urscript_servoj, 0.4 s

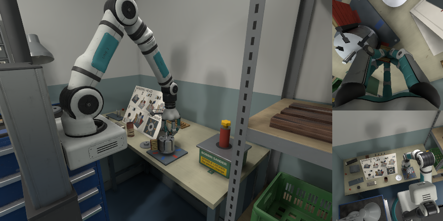R joints -3 26 122 -4 32 13, 493 14 83, -1 -4 -100, 99 -12 -1, 12, tips 0 -16 144, 9 -5 145, 8 12 143, -8 8 145, -17 -3 144. Torso joints 694. Base. Camera -109 -644 526, 62 71 -33, 75 -66 -2
servoj([-0.0496, 0.4605, 2.1312, -0.0641, 0.5658, 0.2246])
rq_move(236)
set_thumb([0.000, -0.016, 0.144])
set_index([0.009, -0.005, 0.145])
set_middle([0.008, 0.012, 0.143])
set_ring([-0.008, 0.008, 0.145])
set_little([-0.017, -0.003, 0.144])
set_torso([0.694])
set_base([0.000, 0.000, 0.0000])

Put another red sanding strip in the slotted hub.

servoj([-0.0489, 0.4622, 2.1316, -0.0632, 0.5631, 0.2228])
rq_move(233)
set_thumb([0.000, -0.018, 0.144])
set_index([0.010, -0.005, 0.145])
set_middle([0.008, 0.013, 0.143])
set_ring([-0.009, 0.009, 0.145])
set_base([0.000, 0.000, -0.0001])
